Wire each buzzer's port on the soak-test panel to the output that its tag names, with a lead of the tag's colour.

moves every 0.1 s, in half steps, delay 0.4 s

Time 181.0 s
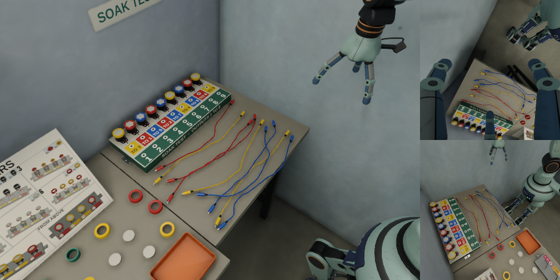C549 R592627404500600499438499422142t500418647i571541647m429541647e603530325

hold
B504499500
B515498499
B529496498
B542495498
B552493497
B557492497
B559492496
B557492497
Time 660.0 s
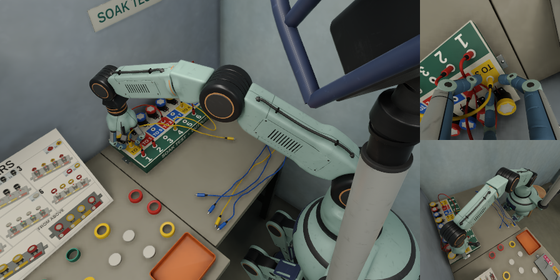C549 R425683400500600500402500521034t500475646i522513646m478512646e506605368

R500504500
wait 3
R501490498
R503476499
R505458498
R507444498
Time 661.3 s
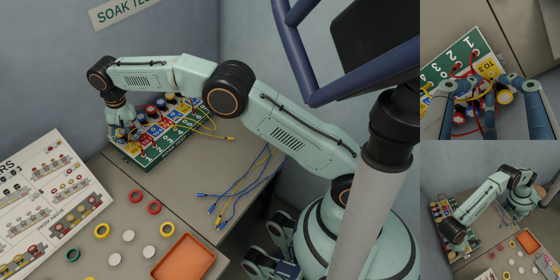C549 R427674399499600500402499521035t500475647i523513646m477513646e507601368

hold
R500500500
hold
hold
R503496499
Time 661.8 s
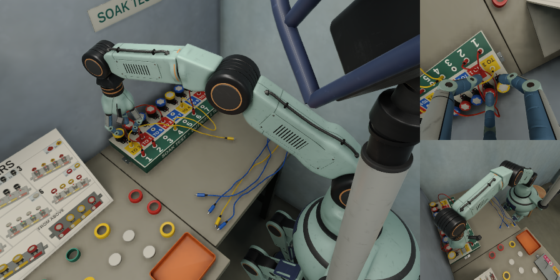C549 R428664399500600500402500521035t500475647i523513646m477513646e509598367

R503492499
R503488499
R503490499
R503490499
R504490499
R504490499
R503490497
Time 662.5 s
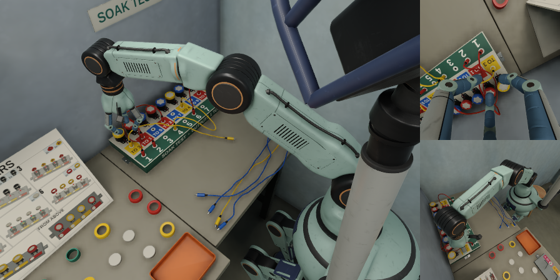C549 R428662399500600500402500521035t500475647i523513646m477513646e510597367

R503490497
R503490499
R504488499
R504488499
R503490499
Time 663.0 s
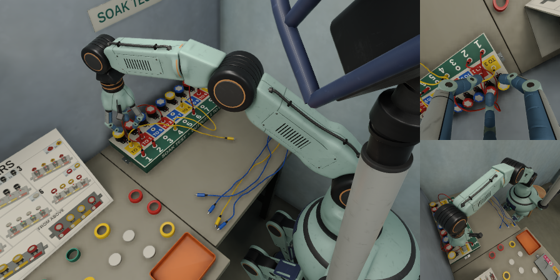C549 R429660398500600500402500521035t500475647i523513646m477513646e511595366

R503492499
R503490499
R504490499
R503490499
R503490497
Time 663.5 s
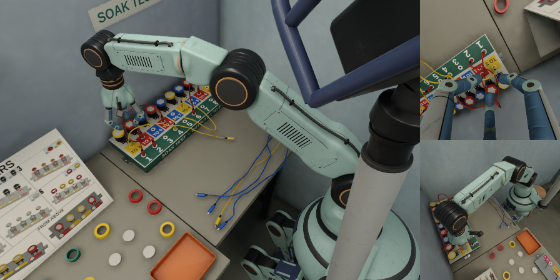C549 R430657398500600500402500521035t500475647i523513646m477513646e511593366

R503490497
R504490499
R504490499
R504490499
R503490499
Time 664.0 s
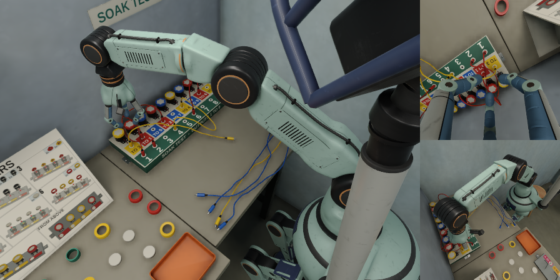C549 R431654397500600500402500521035t500475647i523513646m477513646e512592366

R503490499
R503490499
R503490497
R503490497
R504490499
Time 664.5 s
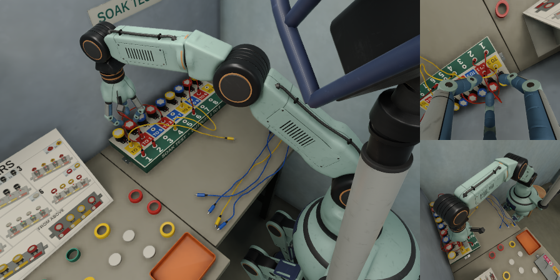C549 R432651397500600500402500521035t500475647i523513646m477513646e513591365

R504490499
R504490499
R503490499
R503490499
R503490499
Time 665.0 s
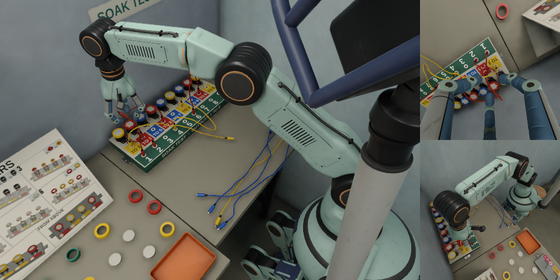C549 R433648397500600500402500521035t500475647i523513646m477513646e514589365

R503490497
R503490497
R504490499
R504490499
R503490499
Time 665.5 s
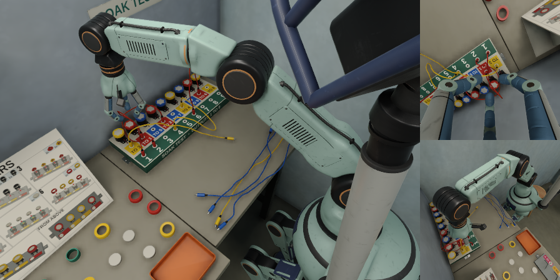C549 R434646396500600500402500521035t500475647i523513646m477513646e515588365

hold
R500498500
hold
hold
R502492501t500493500i505503500m496503500
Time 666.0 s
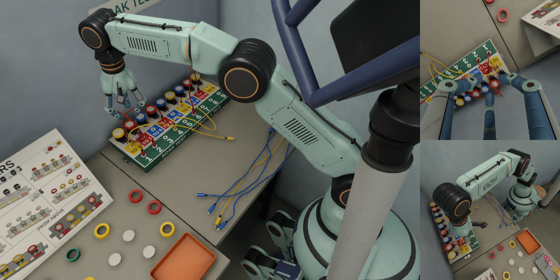C549 R434643396500600500402500521035t500475647i523513646m477513646e516587364

R503484499t500481500i515508500m485509500
R503472497t500471500i524513500m477514500
R505460498498498499500t500477500m480512500
R509446499499498497500
R519440500
R547452510
R579468521
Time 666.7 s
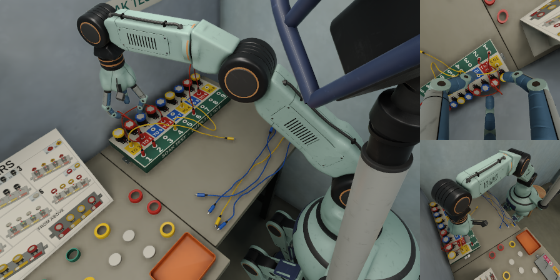C549 R435639396500600500402500521064t500459647i534520647m466520647e516587364

R598490529500498500500
R600514530
R599528532
R599536532
R593546530
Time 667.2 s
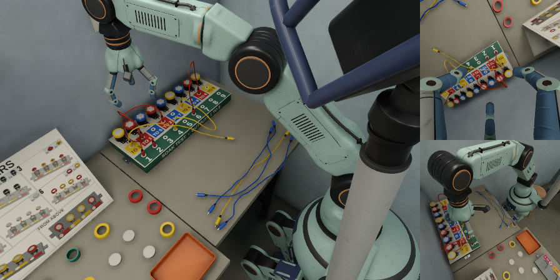C549 R445627398501600500402501520092t500446647i547527646m453527646e524578364

R588554528499498496500
R584564527
R578570525
R574576523
R568578523
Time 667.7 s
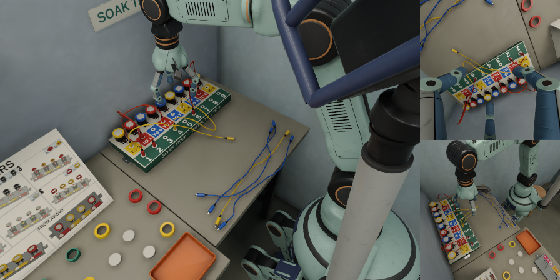C549 R472634406500600500402500520092t500446647i547527646m453527646e546563361

R566582523
R566584523501498498500
R563586520
R553586518
R536578512
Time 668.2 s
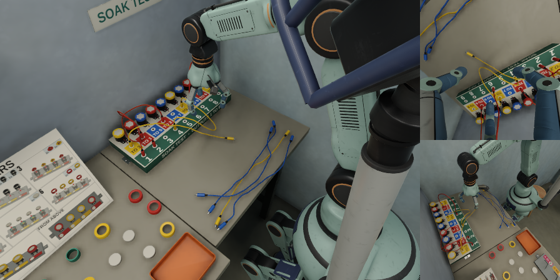C549 R493654413501600499402501519092t500446647i547527646m453527646e554559360

R521564507
R511546504501498498500
R504530501
R500514500
hold
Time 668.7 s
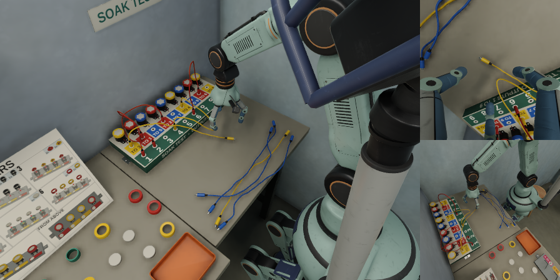C549 R509677418502600499402502518092t500446647i547527646m453527646e553561366

hold
Rt500511500i490495500m509495500
Rt500516501i490495501m510494501
Rt500515501i490495501m510494501
Rt500514500i491495500m509495500
Rt500514499i491495500m509495500
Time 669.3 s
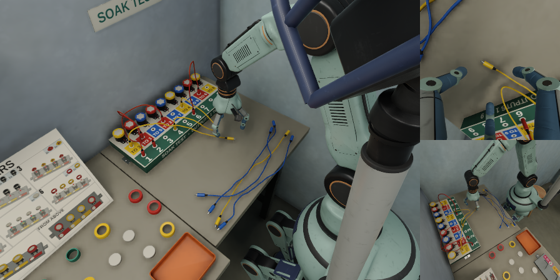C549 R510684418503600499401503517092t500446647i547527646m453527646e551563369

Rt500513499i491494500m509495500
Ri491495500m509495500
Ri492495500m508495500
hold
hold
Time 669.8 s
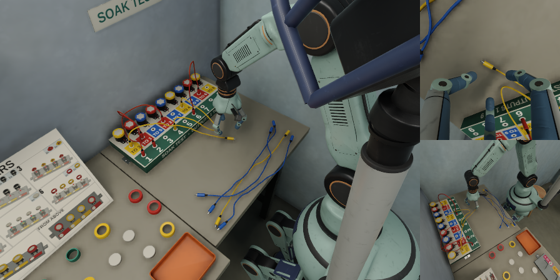C549 R510684418503600499401503517058t500467647i534520647m466520647e551563369

hold
hold
R502506494
R506512489
R508520484
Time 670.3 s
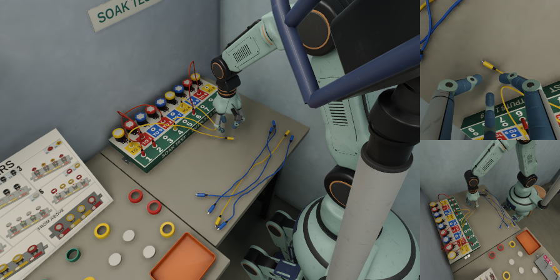C549 R510684418503600499401503517036t500475647i523513647m477513647e551563369

R508526482500502500500
R507530486
R508528490
R504522493
R501514496
hold
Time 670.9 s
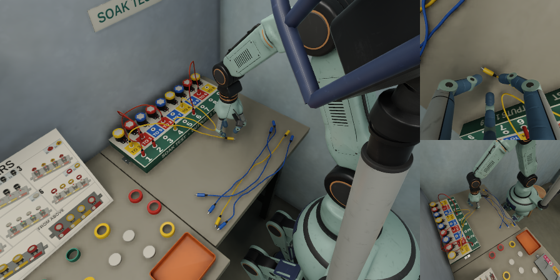C549 R512688415503600499402503518036t500475647i523513647m477513647e550564369

hold
hold
Ri499500500m501500500
hold
hold
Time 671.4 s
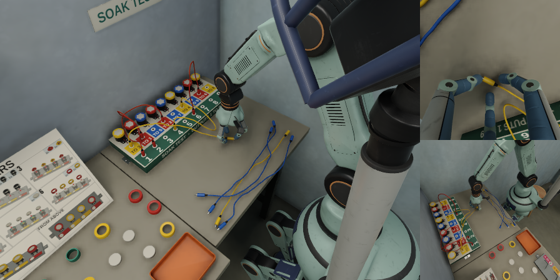C549 R512693414503600499402503518035t500475647i522513647m478513647e549565370

hold
Ri499499500
Rm501499500
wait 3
R500508500i492495501m508495501
R500516500
R500512500i491495500m509495500
Ri493496499m507496499
Ri490495497m509495497
Ri489494496m510495496
Ri490495496m511495496
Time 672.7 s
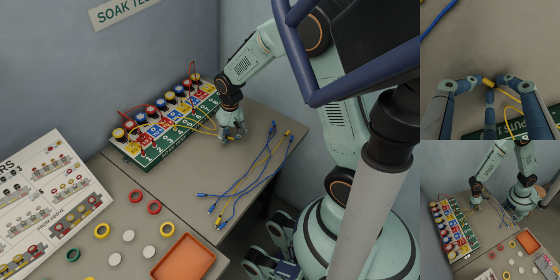C549 R513695414503600499402503518026t500475647i517510648m483510648e548566371

Ri490495495m510496495
Ri491497495
Rt500502499i492498495m510498494
hold
hold
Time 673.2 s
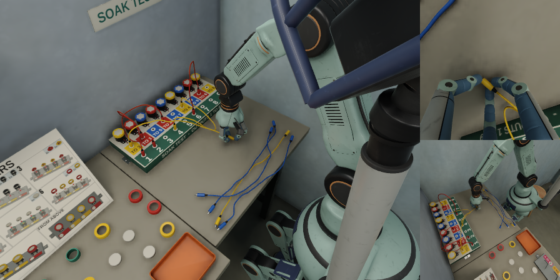C549 R512695414503600499402503518016t500475647i510505647m490505647e548566371

hold
hold
R499500502499500496500
R497500501498500487500
R496500501495500477500
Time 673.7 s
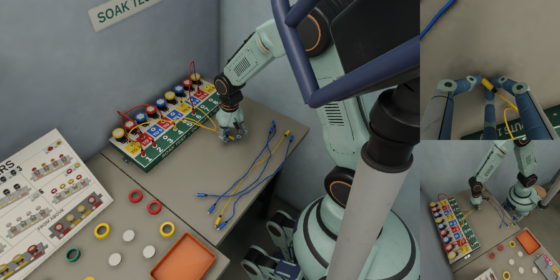C549 R512695414503600499402503518015t500475646i510505646m491505646e548566371

R494498500496500469500t500501501i500502501m498501502
R493496502495500465500t500502500i500503501m496502502
R495498502494500462500t500503500i500504501m496503502
R496500501492500461500t500503499i498503500
R494500500492500461500i498500499m501500500
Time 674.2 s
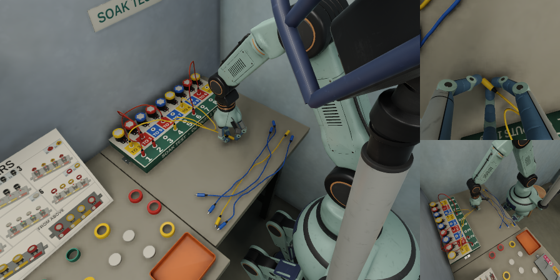C549 R512695414512599497402512518015t500475646i510505646m491505646e545568372

R494500500494500462500t500501499i499498499m504498498
R494500500494500462500t500499500i500497499m505497498
R495502502494500462500t500497500i500495499m507496497
R495502502494500462500t500496500i499494498m507495496
R494502500494500462500i498494498
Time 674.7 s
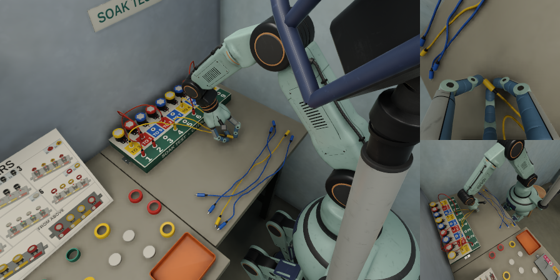C549 R512694414546589492413546516018t500477646i510509647m487508648e532579378

R496502501493500466500i496497498
R496502499495500473500t500502500i494501499m502500499
R498502499498500482500t500505500i492505499m500503501
R500502500499500491500
hold
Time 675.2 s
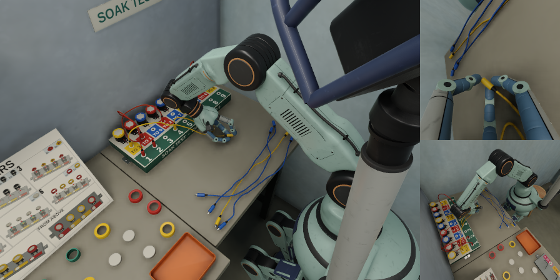C549 R511693414574566487435575512016t500473646i512503646m492503645e519596383

hold
hold
Rt500509500i503498499m501499499
Ri505496499m502499499
Rt500510500i506495499
